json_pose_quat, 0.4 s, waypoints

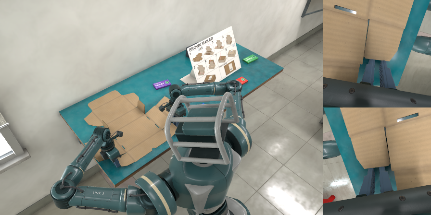R 390 -206 18, -22 9 -97, 98 2 -21, 12. L 383 193 17, -22 -9 -97, -98 -1 22, 12. Base. Camera -300 463 1128, 54 -44 -71, -63 -78 0
{"right": {"position": [0.390, -0.206, 0.018], "rotation": [0.109, -0.699, -0.706, 0.044], "gripper": 0.012}, "left": {"position": [0.383, 0.193, 0.017], "rotation": [0.110, 0.708, -0.696, -0.045], "gripper": 0.012}, "base": [0.000, 0.000, 0.000]}

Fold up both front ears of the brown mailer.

{"right": {"position": [0.390, -0.201, 0.030], "rotation": [0.144, -0.695, -0.704, -0.022]}, "left": {"position": [0.383, 0.187, 0.030], "rotation": [0.142, 0.704, -0.695, 0.027]}}
